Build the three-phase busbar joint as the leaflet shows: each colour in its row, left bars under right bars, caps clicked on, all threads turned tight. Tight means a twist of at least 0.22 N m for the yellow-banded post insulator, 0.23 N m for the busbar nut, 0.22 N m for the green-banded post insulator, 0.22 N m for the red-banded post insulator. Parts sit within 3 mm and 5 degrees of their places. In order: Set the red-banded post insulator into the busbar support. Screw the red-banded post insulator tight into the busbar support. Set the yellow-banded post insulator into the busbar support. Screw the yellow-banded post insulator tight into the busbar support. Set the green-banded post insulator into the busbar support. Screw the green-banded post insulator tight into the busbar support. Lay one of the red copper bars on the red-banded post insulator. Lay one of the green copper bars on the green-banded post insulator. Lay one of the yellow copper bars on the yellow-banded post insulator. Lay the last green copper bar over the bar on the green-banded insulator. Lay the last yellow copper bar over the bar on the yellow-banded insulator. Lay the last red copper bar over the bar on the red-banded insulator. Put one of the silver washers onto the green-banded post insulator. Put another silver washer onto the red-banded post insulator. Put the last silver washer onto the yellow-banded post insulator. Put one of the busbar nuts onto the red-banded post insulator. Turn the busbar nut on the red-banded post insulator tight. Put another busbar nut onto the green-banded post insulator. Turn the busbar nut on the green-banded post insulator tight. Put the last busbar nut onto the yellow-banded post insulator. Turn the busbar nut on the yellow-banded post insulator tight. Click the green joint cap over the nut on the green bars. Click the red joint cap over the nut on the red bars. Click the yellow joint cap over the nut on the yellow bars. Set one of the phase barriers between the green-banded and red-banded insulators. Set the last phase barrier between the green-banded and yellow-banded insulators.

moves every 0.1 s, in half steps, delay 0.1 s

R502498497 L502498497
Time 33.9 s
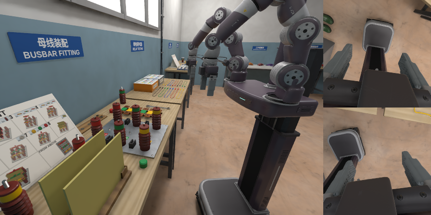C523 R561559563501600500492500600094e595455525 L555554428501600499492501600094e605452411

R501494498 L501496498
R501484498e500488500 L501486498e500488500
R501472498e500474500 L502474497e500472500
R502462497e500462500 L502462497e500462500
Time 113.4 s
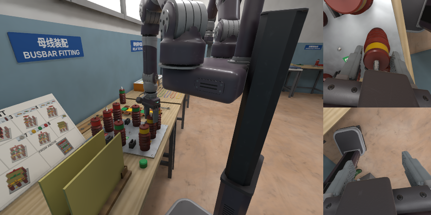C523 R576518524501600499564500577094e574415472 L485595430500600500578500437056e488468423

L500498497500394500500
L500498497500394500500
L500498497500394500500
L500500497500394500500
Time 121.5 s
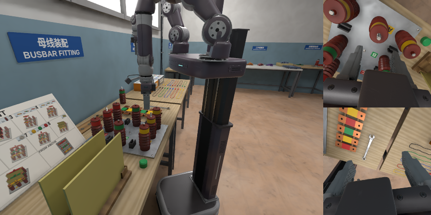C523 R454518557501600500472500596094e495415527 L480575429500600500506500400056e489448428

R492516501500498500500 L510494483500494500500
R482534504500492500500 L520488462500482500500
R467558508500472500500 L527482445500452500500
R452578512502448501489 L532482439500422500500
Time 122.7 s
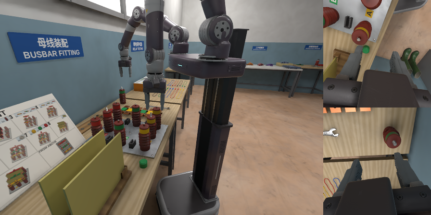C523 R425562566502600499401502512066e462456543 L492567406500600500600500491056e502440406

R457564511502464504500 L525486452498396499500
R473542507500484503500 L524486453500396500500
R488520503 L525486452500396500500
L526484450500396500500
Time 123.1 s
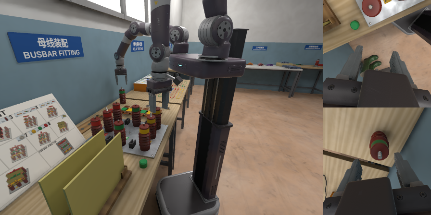C523 R414580570502600499404501473066e457475544 L498564394500600500569500572056e507437397

L526484450500396500500
L525484452498396499500
L523484450498396499500
L525484449500398500500
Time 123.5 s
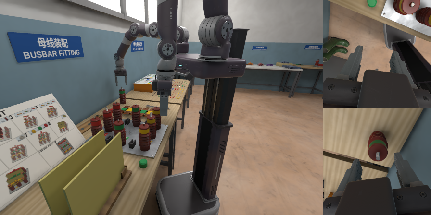C523 R413581570501600500404501473066e456476544 L503561384500600500497500600056e511434389

L529482442500404500500
R501498498 L530480438500414500500
L527480443500442500500
L521484454500472500500
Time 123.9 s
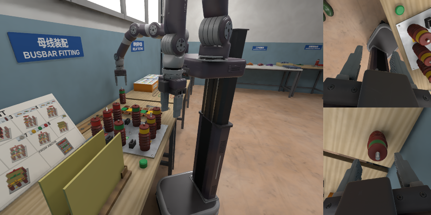C523 R413581570501600500404501473066e456476544 L509557373500600499432500573056e517431381

L513490475
hold
L501498498
hold
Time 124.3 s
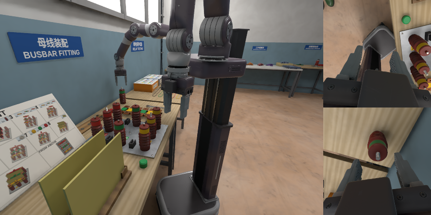C523 R413581570501600500404501473066e456476544 L512555367500600500423500564056e521429378

hold
hold
R504496498
R504494498e501500498 Le493498490
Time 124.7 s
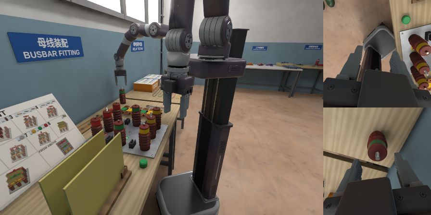C523 R413581570501600500404501473066e456476544 L512555367500600499423501564056e521429379

hold
R504496498
hold
hold
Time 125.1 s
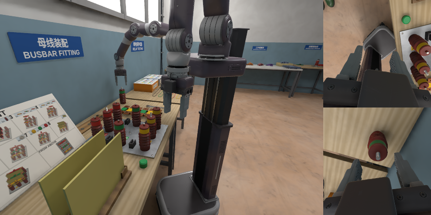C523 R413581569501600500404501473066e457476544 L512555367500600499423500564056e520429377

R502518501
R499538502
R499550502
R499552502502500501500
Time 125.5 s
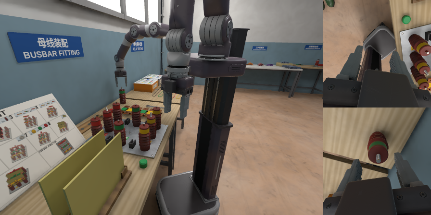C523 R413585570501600500404501473066e456480545 L512555367500600499423500564056e520429377

R502548501
R503536500
R503518500
hold
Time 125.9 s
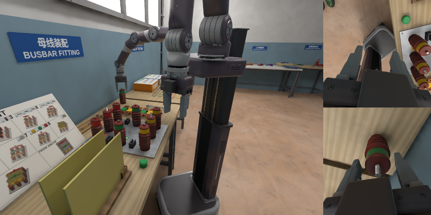C523 R413595570501600500404501473066e456491544 L511555367500600499423501564056e520429378

hold
R501498498500500500476
hold
hold
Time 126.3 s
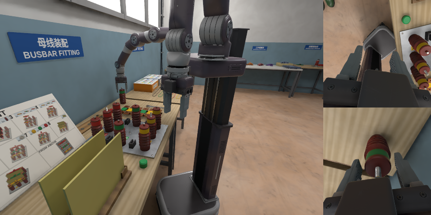C523 R413596570501600500404501473066e456492544 L512555367500600499423500564056e520429377

hold
hold
R504498498502500501492
hold
R503498500
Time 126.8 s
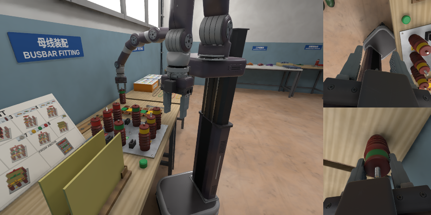C523 R413596570501600500404501473047e456491544 L512555367500600499423501564056e520429378

hold
hold
hold
R503476500500498500500
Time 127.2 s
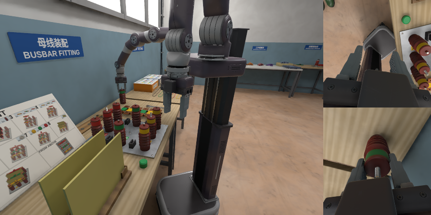C523 R413596570501600501404501473047e456491544 L511555367500600499423501564056e520429378

R504450498
R502412494500496503500
R506384485500492500500
R509366470500484500500
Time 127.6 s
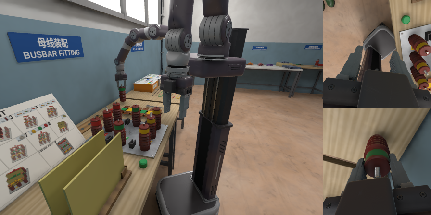C523 R413588570500600500404501471047e456481544 L511555367500600499423501564056e520429378

R517368453500474500500
R522380435500466500500
R527394418498462499500
R531410402498458499500
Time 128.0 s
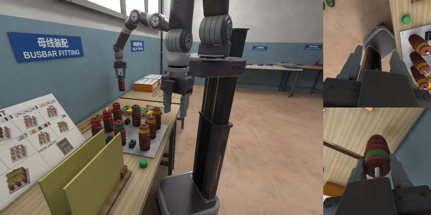C523 R416562560500600501411501455047e460455538 L512555367500600499423501564056e520429378

R537426391500456500500
R540442383500454500500
R542456377498454499500
R544468374498456499500
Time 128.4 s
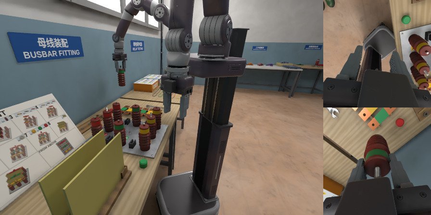C523 R423546538500600501430501429047e466436524 L511555367500600499423501564056e520429378

R545478372498456499500
R544486371498454499500
R544492371498454499500
R545496372500456500500
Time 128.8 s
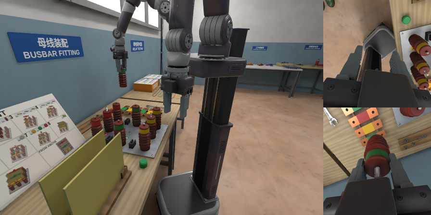C523 R431542514500600501453501412047e472428508 L512555367500600499423501564056e520429378

R545500372500456500500
R542506373498454499500
R544514374498454499500
R543522376497454500500
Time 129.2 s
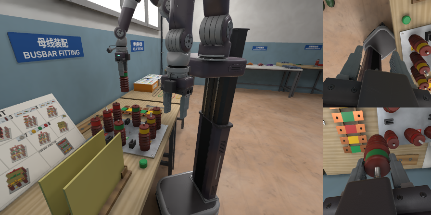C523 R441543484500600501489501401047e475427492 L512555367500600499423500564056e520429378

R542534380497456500500
R540550386498456499500
R537566394500458500500
R533584410499462502500
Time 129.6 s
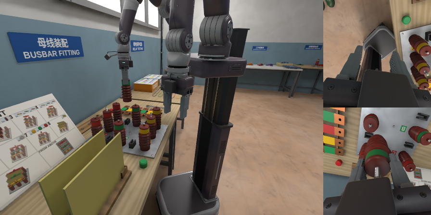C523 R449552458501600501522501402047e477433474 L512555366500600499423500564056e520429378

R527598428497468500500
R518608454498478499500
R512604474500486500500
R507582490499492502500
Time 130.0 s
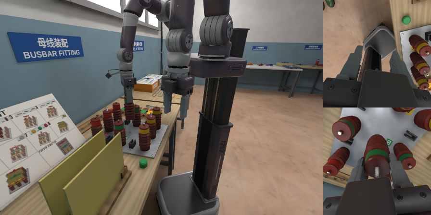C523 R454570442501600501542500409047e474451459 L512555366500600499423500564056e520429378

R504554498
R502524501
hold
hold
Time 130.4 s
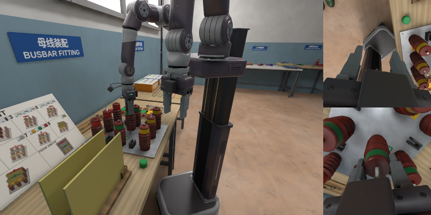C523 R455587440500600500547500411047e472463455 L512555366500600499423500564056e520429378

R503496502
hold
hold
R499496504
hold
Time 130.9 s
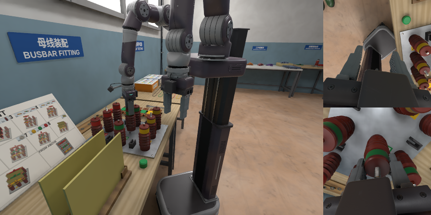C523 R455587440500600500547500411047e472463455 L512555366500600500423500564056e520429378

R501496506
R502496504
hold
hold
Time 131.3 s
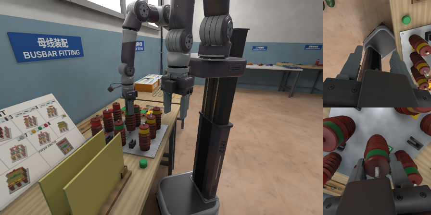C523 R455587440500600500547500411047e471464455 L512555366500600499423500564056e520429378

R494504501500498500500
R488514499
R488518499500500500500
R494516501
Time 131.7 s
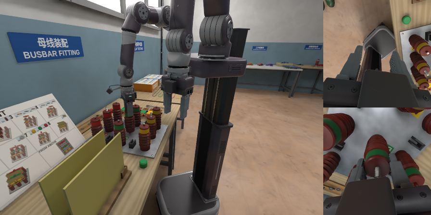C523 R453589440500600501547500412047e471466455 L512555366500600499423500564056e520429378

R499512502
R502510504
R502504501500500500500
hold
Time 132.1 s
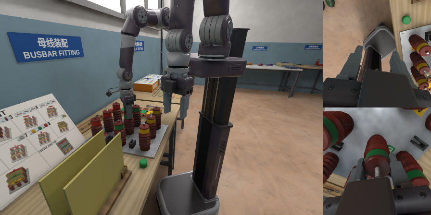C523 R452592440500600501547500412047e470470455 L512555366500600499423500564056e520429378

hold
hold
R503500502500550500500
R503500502500598500500
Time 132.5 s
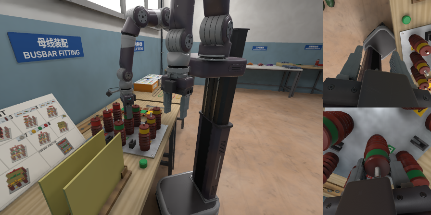C523 R452592440500600501543500410047e470470455 L512555367500600499423500564056e520429378

R503500502500616500500
R503500502500620500500
R503500502500622500500
R503500502500620500500
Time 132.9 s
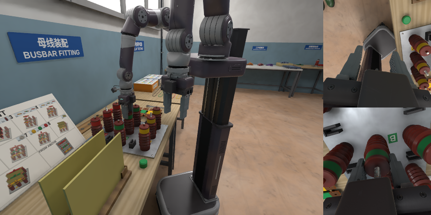C523 R452592440500600501460501408047e470470455 L512555367500600499423500564056e520429377

R503500502500620500500
R502500501500618500500
R502500501500618500500
R502500501498620499500
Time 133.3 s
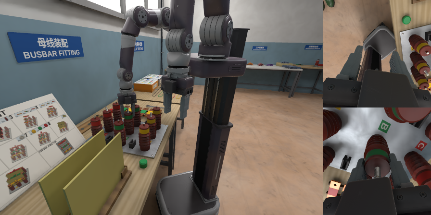C523 R452593440500600501407501463047e470470455 L512555366500600499423500564056e520429377

R502500501498620499500
R502500501500618500500
R502500501500618500500
R502500501500620500500
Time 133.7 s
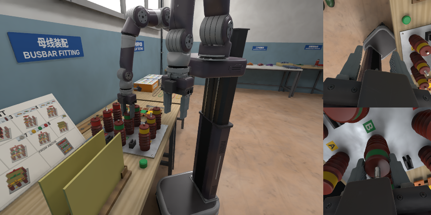C523 R452593440500600501418500558047e470470455 L512555366500600499423500564056e520429378

R502500501500618500500
R502500501500618500500
R502500501499620502500
R502500501499620502500
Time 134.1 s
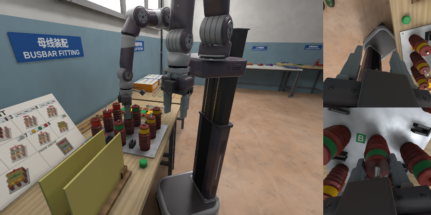C523 R452593440500600501493499600047e470470455 L512555366500600499423500564056e520429378

R502500501500620500500
R502500501498618499500
R502498501499618502500
R502498501500618500500
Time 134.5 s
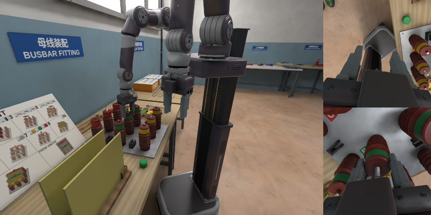C523 R452593440500600501573499568047e470470455 L512555366500600499423500564056e520429378

R502498501500618500500
R502498501500618500500
R502498501500620500500
R502498501500610500500
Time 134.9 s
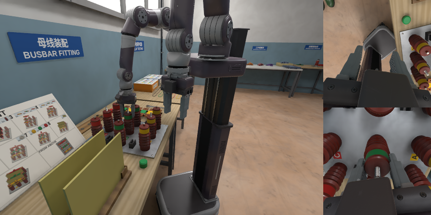C523 R452593440500600501600500497047e470470455 L512555366500600499423500564056e520429378

R502498501500568500500
R502498501500524500500
hold
hold
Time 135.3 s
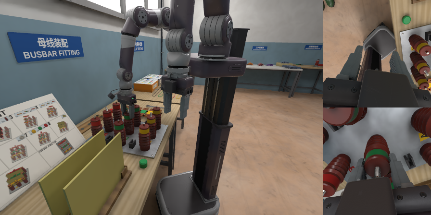C523 R452593440501600501584500447047e470470455 L512555366500600499423500564056e520429378

R502502501500498500510
R502502501500498500509
hold
hold
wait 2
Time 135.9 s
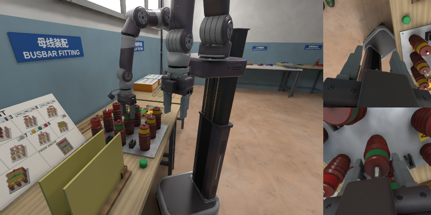C523 R452593440501600501585500447056e470470455 L512555366500600500423500564056e520429378

R502498504499492502500
R502498504499450502500
R503498502500406500500
R503498502500386500500
